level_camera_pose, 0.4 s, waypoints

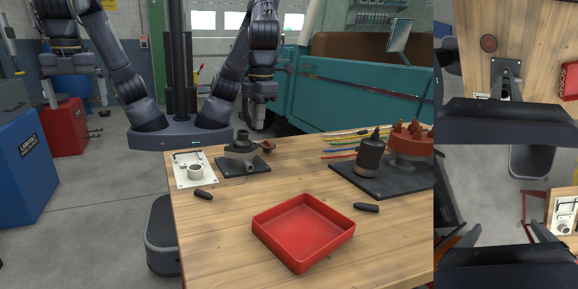R -359 149 599, 0 100 0, 96 0 27, 110. L 114 215 620, 0 100 0, 28 0 -96, 15. Base. Camera 1187, 0 41 91, 100 0 0
R410537400500600500596500527110 L529554405500600500528500404015 B500500500

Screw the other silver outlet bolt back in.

L520551403500600500592500460015
